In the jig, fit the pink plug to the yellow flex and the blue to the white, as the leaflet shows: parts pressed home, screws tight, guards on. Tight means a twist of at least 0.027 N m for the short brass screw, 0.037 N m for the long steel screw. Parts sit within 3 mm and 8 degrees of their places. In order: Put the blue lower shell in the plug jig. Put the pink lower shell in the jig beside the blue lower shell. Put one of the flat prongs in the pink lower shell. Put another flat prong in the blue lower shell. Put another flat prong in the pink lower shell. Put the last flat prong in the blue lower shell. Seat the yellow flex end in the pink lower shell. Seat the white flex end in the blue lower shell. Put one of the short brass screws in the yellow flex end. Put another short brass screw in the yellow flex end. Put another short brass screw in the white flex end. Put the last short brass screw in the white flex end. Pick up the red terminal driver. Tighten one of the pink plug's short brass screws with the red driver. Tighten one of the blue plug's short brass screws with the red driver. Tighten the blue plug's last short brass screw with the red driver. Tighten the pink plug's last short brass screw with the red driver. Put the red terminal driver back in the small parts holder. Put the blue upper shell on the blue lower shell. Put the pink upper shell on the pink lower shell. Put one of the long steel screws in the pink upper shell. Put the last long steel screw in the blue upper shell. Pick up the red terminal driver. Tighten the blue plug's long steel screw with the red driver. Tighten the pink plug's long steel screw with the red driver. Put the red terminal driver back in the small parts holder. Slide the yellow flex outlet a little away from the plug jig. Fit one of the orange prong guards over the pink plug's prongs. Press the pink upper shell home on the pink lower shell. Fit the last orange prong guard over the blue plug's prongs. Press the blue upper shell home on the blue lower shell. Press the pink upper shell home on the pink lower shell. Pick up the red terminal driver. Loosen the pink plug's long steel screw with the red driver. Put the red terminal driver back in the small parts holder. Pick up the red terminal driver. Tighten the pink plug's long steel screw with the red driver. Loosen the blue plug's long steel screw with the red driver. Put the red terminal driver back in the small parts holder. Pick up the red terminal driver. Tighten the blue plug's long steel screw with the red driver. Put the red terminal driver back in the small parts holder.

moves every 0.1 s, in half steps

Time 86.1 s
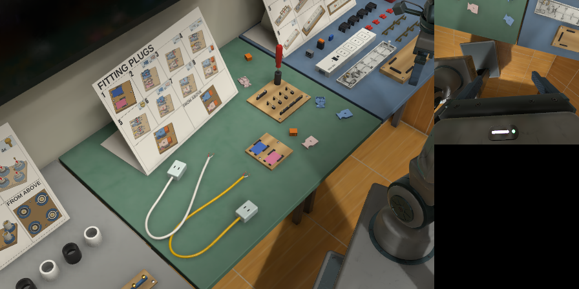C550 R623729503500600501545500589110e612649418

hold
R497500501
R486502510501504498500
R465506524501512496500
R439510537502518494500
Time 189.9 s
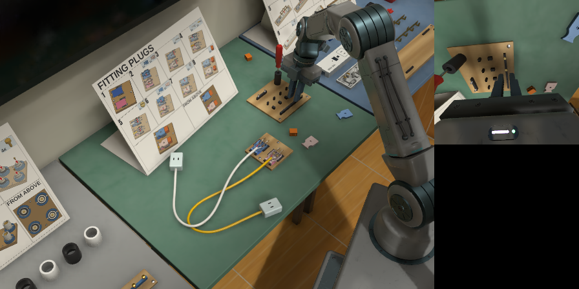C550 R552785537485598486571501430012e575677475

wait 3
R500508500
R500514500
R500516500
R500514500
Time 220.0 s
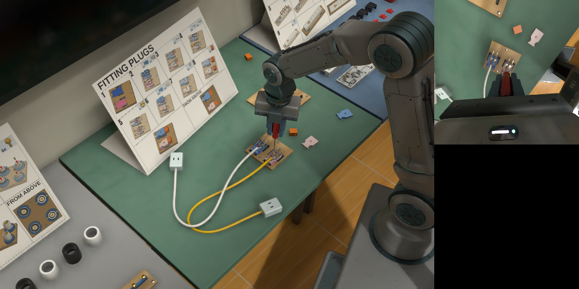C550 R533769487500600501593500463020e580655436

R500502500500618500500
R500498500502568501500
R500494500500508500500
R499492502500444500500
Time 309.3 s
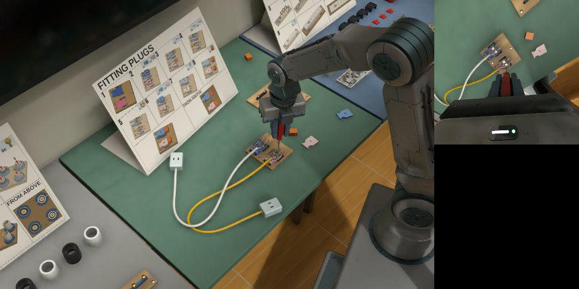C550 R536768485500600501598500522020e579654431

R500500500500374500500
R498498499500374500500
R498498499500374500500
R498500499500374500500
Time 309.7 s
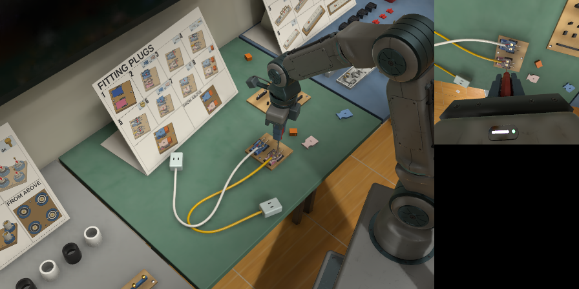C550 R536768484499600501534499594020e581654433

R500502500500374500500
R500504500500382500500
R500504500500424500500
R500504500500468500500
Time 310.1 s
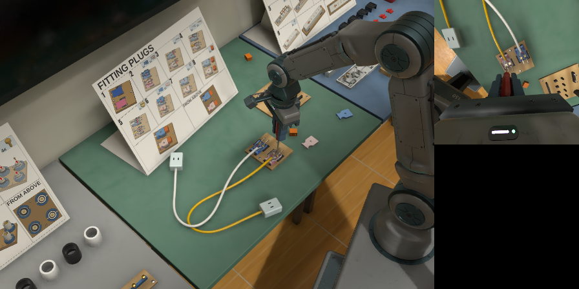C550 R536769485499600501459499591020e583654435

R501502496
R504502495500502500500
R501504496500510500500
R499504502499518497500
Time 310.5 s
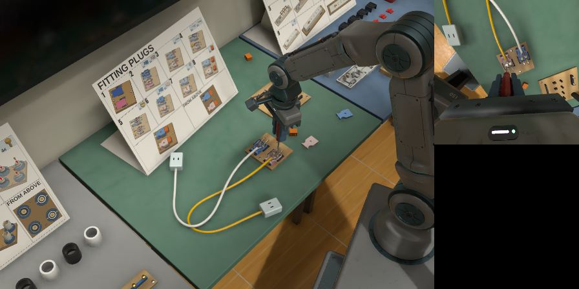C550 R536769484499600501459498591020e583654435

R499504502499514497500
hold
hold
hold
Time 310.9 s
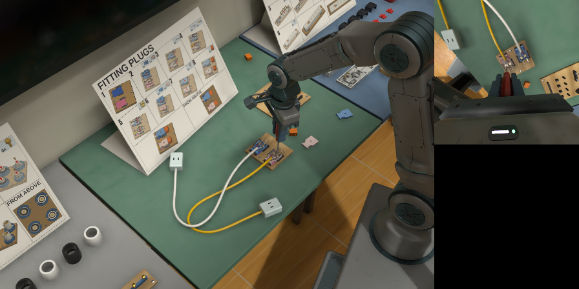C550 R536769484499600501464499593020e582654435

R500502500500550500500
R500502500500600500500
R500502500500626500500
R501502503500628500500
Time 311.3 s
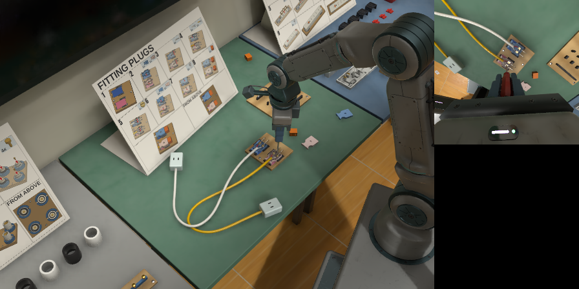C550 R536769484499600501519499598020e581654434

R501502503500628500500
R502502501500628500500e482504486
R502502501500628500500
R502502501500626500500
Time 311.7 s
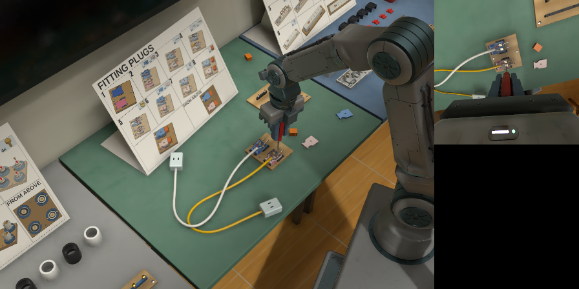C550 R536769485499600501589500546020e578654431

R502502501500626500500
R500502500500628500500
R500502500500628500500
R500502500500628500500
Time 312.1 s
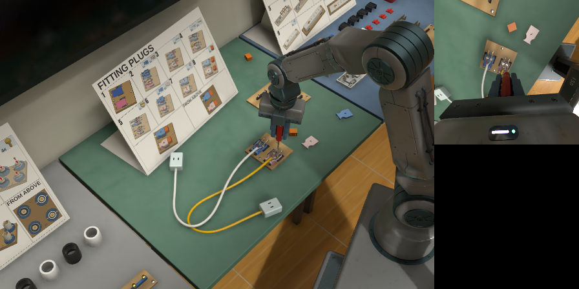C550 R536769485500600501592501460020e576655429

R500502500500628500500
R501502498500618500500
R500498500500568500500
R500494500500506500500
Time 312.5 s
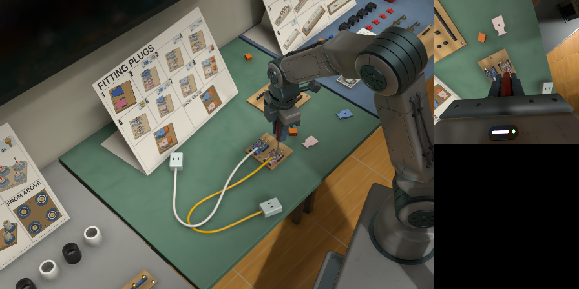C550 R536769484500600501540501408020e573656426

R500492500500442500500
R500494500500398500500
R500498500500378500500
R499500502500374500500
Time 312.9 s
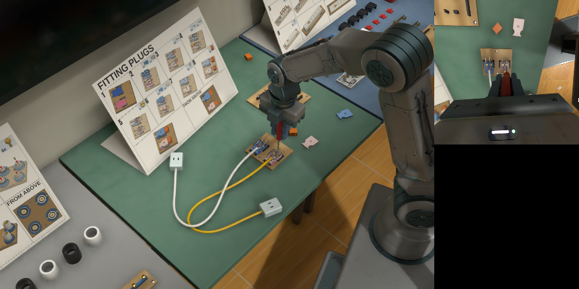C550 R536768484500600501578501438020e576655428

R501500503498374499500
R500500500498374499500
R500500500500374500500
R500500500500374500500
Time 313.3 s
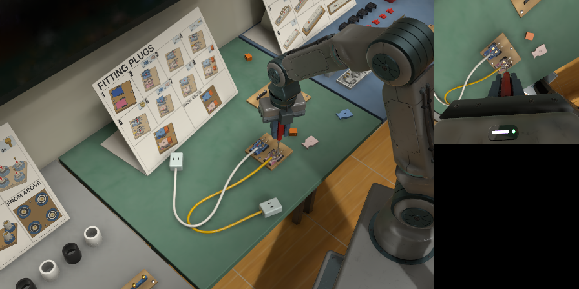C550 R536768485500600501594500533020e579654431

R500500500500374500500
R498500499500374500500
R498498499500374500500
R498500499500374500500
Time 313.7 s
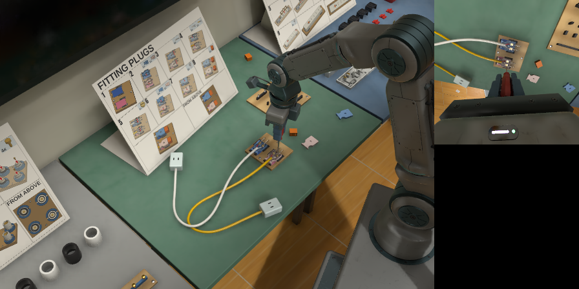C550 R536768484499600501544500590020e581654433

R500502500500374500500
R500504500500382500500
R500504500500424500500
R500504500500470500500
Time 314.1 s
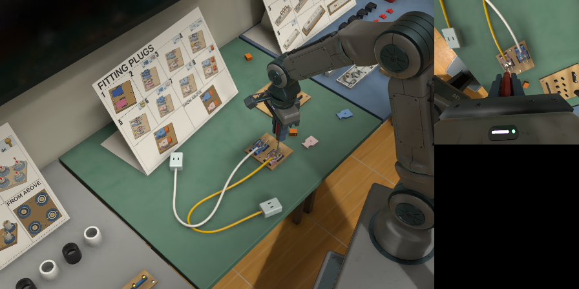C550 R536769485499600500459499591020e582654435

R501502496500494500500
R502502494500500500500
R501504496500510500500
R500504500500518500500
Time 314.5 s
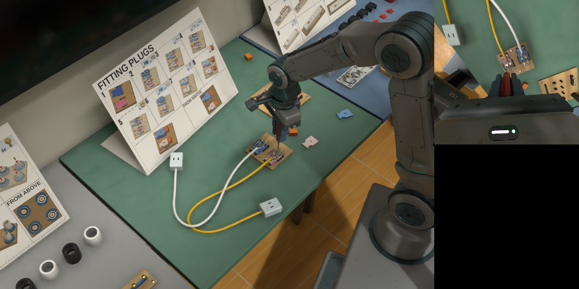C550 R536769484499600501459498591020e583654435

R499502502498514499500
hold
hold
R500502500500502500500
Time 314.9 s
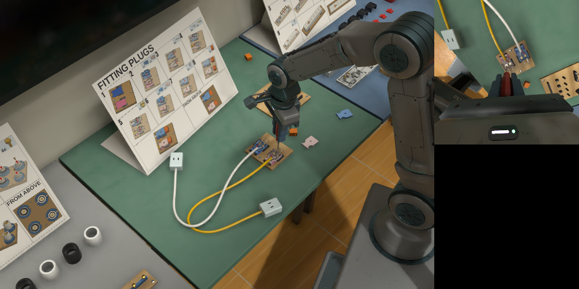C550 R536769484499600500464499593020e582654435

hold
hold
R500502500500550500500
R500502500500600500500
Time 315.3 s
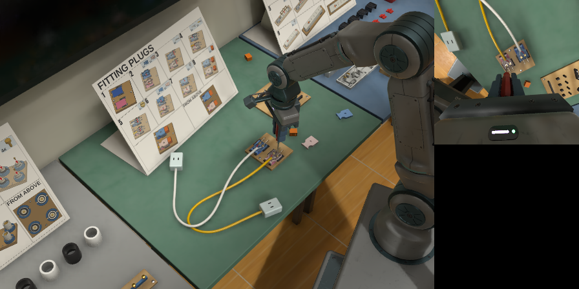C550 R536769484499600501467499594020e582654435

R499502502500624500500e482502486
R501502503500626500500
R502502501500628500500
R502502501500628500500
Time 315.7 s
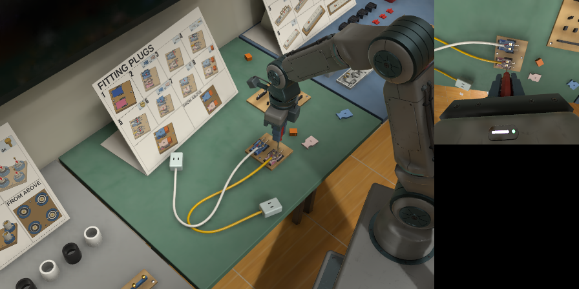C550 R536769484499600501559500581020e579654432

R502502501500628500500
R500502500500628500500
R502502501500628500500
R502502501500628500500
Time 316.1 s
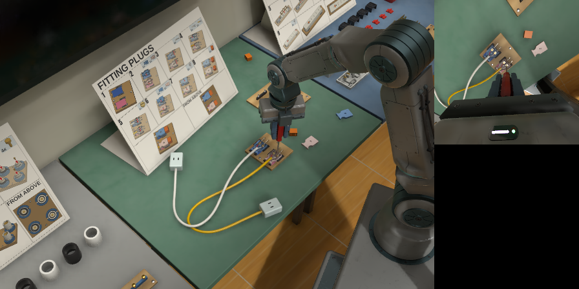C550 R536769484500600501599500515020e577655430

R502502501500628500500
R500502500500628500500
R500502500500628500500
R500502500500620500500
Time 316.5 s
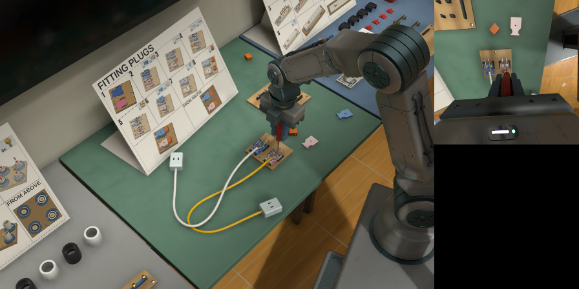C550 R536769485500600501566501425020e573655427

R500498500500570500500
R500494500500508500500
R502492501500442500500
R500494500500398500500
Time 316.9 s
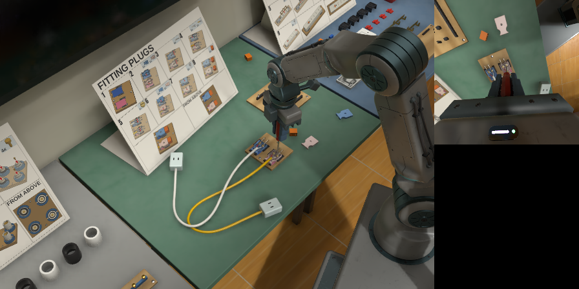C550 R536768484500600501555501416020e574655426

R499498502500378500500
R499500502498376499500
R500500500498374499500
R500500500500374500500
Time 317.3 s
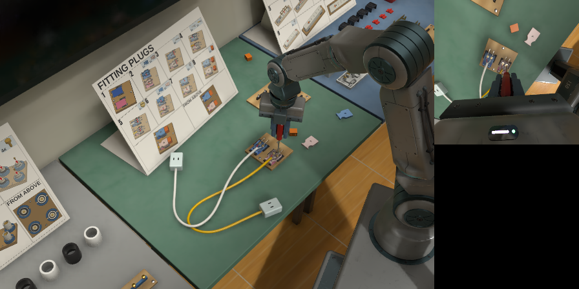C550 R536768485500600500599500488020e577654429

R500500500500374500500
R500500500500374500500
R497500501500374500500
R498500499500374500500
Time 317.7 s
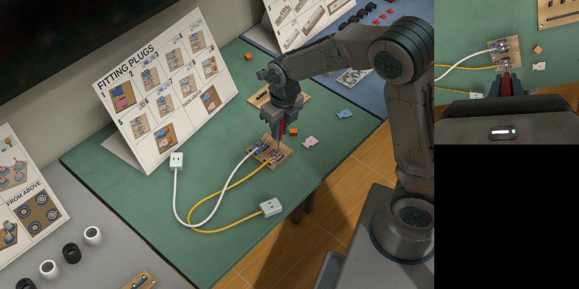C550 R536768485500600501571500570020e580654432

R500498500500374500500
R500500500500374500500
R500502500500374500500
R498504499500382500500
